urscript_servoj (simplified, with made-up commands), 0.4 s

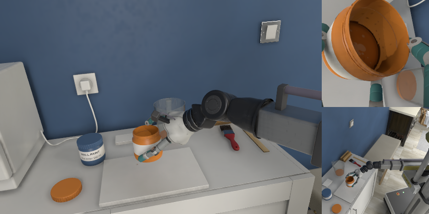R joints -77 82 82 25 -38 44, 169 792 112, -8 82 -56, 95 23 22, 78, tips 0 -72 149, 33 22 150, -24 16 153. Torso joints 610. Camera -285 402 461, 73 56 -38, 58 -81 -8
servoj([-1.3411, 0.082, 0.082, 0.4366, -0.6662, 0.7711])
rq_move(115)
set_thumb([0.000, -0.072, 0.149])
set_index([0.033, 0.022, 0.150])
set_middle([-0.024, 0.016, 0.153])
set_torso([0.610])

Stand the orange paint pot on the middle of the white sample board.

servoj([-1.3391, 0.081, 0.081, 0.4553, -0.6514, 0.7562])
rq_move(141)
set_thumb([0.000, -0.056, 0.152])
set_index([0.025, 0.012, 0.148])
set_middle([-0.018, 0.004, 0.150])
set_torso([0.562])
